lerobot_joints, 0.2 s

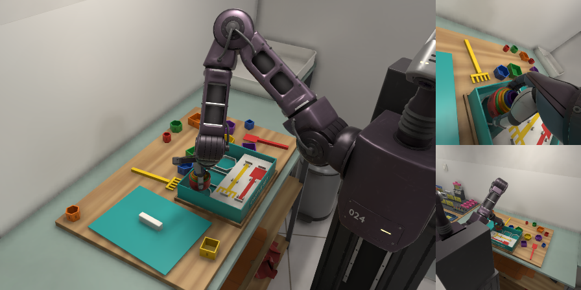R joints -2 130 -46 140 -103 67 -8, 167 -446 90, 0 0 -100, -65 -76 0, 54, tips 13 4 105, 20 70 105, 5 71 105, -9 35 47, -18 35 43. Torso joints 603. Base. Camera 745 107 773, -62 -53 -58, -67 74 5
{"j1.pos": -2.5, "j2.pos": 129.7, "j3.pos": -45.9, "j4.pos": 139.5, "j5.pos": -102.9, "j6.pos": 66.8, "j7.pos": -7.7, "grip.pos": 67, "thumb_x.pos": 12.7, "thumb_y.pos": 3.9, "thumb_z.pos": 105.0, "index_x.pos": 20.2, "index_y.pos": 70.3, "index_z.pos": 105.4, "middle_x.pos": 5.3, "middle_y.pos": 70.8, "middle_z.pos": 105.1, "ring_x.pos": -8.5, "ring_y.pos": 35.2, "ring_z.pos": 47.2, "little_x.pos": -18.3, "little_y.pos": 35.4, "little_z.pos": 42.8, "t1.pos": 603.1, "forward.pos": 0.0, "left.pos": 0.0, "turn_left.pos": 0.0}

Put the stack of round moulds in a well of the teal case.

{"j1.pos": -2.9, "j2.pos": 129.0, "j3.pos": -46.0, "j4.pos": 139.2, "j5.pos": -103.5, "j6.pos": 66.8, "j7.pos": -7.4, "grip.pos": 49, "thumb_x.pos": 13.6, "thumb_y.pos": 15.1, "thumb_z.pos": 104.9, "index_x.pos": 19.0, "index_y.pos": 64.1, "index_z.pos": 105.2, "middle_x.pos": 5.3, "middle_y.pos": 64.5, "middle_z.pos": 104.2, "ring_x.pos": -8.6, "ring_y.pos": 35.4, "ring_z.pos": 46.9, "little_x.pos": -18.0, "little_y.pos": 35.4, "little_z.pos": 42.8, "t1.pos": 603.1, "forward.pos": 0.0, "left.pos": -0.1, "turn_left.pos": 0.0}
